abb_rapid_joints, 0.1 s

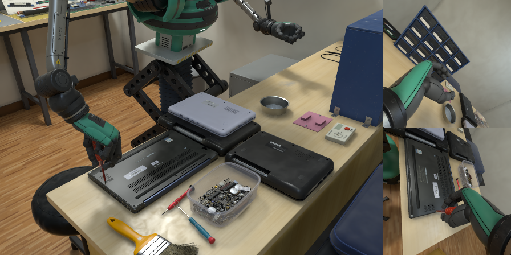R joints 16 122 -75 87 7 48 55, 211 -649 90, -9 -17 -98, 78 61 -18, 10, tips 16 32 124, 24 58 125, 6 56 125, -10 43 56, -22 42 51. L joints -66 59 31 137 41 22 95, 363 212 207, 37 -93 -2, -93 -36 -3, 42, tips 15 -18 124, 23 -75 126, 6 -75 125, -10 -40 66, -21 -39 60. Torso joints 228. Base. Camera 765 -1092 584, -47 72 -51, 84 54 -2
T_ROB_R: MoveAbsJ [15.8,122.3,-74.9,86.8,7.0,47.7,55.2], vmax, fine, tool0;
T_ROB_R: g_MoveTo 9.7;
T_ROB_R: Set_thumb [15.5,32.3,124.2];
T_ROB_R: Set_index [24.2,58.1,125.2];
T_ROB_R: Set_middle [6.2,55.9,124.7];
T_ROB_R: Set_ring [-9.8,43.5,55.8];
T_ROB_R: Set_little [-21.6,42.3,50.5];
T_ROB_L: MoveAbsJ [-66.2,58.7,31.2,137.5,41.2,22.2,94.6], vmax, fine, tool0;
T_ROB_L: g_MoveTo 41.8;
T_ROB_L: Set_thumb [14.5,-18.1,124.5];
T_ROB_L: Set_index [23.2,-74.8,125.6];
T_ROB_L: Set_middle [5.9,-74.9,125.4];
T_ROB_L: Set_ring [-10.2,-40.4,66.1];
T_ROB_L: Set_little [-21.4,-38.8,59.6];
Set_torso [228.2];
Set_base [0.0,0.0,0.0];

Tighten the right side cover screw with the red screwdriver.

T_ROB_R: MoveAbsJ [15.9,125.0,-76.9,92.6,14.9,36.8,65.1], vmax, fine, tool0;
T_ROB_R: g_MoveTo 0.6;
T_ROB_R: Set_thumb [17.3,48.3,119.2];
T_ROB_R: Set_index [22.8,49.4,121.8];
T_ROB_R: Set_middle [6.0,52.0,122.7];
T_ROB_R: Set_ring [-9.9,43.6,55.7];
T_ROB_R: Set_little [-21.2,42.4,50.5];
T_ROB_L: MoveAbsJ [-66.0,58.7,31.1,137.5,41.3,22.1,94.5], vmax, fine, tool0;
T_ROB_L: g_MoveTo 42.0;
T_ROB_L: Set_thumb [14.6,-18.2,124.5];
T_ROB_L: Set_index [23.2,-74.9,125.5];
T_ROB_L: Set_middle [5.9,-75.0,125.4];
T_ROB_L: Set_ring [-10.2,-40.5,65.6];
T_ROB_L: Set_little [-21.1,-38.8,59.6];
